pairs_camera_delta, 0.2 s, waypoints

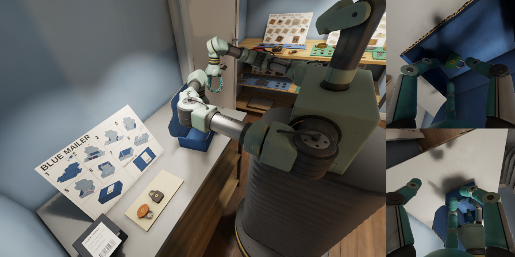R 112 -229 1027, -1 83 55, 12 55 -83, 55, tips 0 -70 147, 28 12 145, 1 5 142. L 52 -58 985, 13 75 65, -40 64 -65, 62, tips 0 41 147, 29 -16 147, -37 -21 146. Base. Camera 677, -13 -75 -65

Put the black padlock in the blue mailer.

R: position x=+0 y=+0 z=+0 grip=-1 thumb thumb_x=+0 thumb_y=+0 thumb_z=+0 index index_x=+0 index_y=+0 index_z=+0 middle middle_x=+0 middle_y=+0 middle_z=+0 | L: position x=-8 y=-20 z=-44 rotation rx=+0.0 ry=+0.8 rz=+0.6 grip=+6 thumb thumb_x=+0 thumb_y=+1 thumb_z=+0 index index_x=+7 index_y=-4 index_z=+0 middle middle_x=+1 middle_y=+0 middle_z=+0 | base forward=+0 left=+0 turn_left=+0.0
